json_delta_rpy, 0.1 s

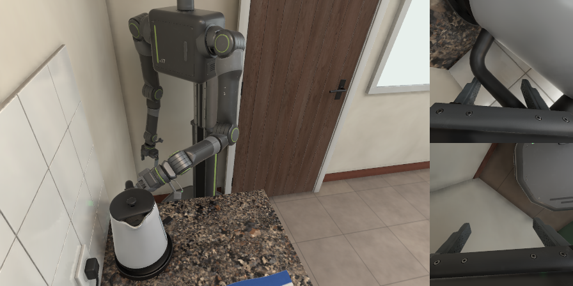R 88 -307 599, 10 -9 -99, 5 99 -9, 110. L 641 199 1049, 78 -45 -42, 60 36 72, 70. Camera 993 743 1688, -70 -43 -57, -54 84 4

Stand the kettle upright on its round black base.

{"left": {"position": {"x": -1.5, "y": 0.6, "z": -4.2}, "grip": 0.61}}
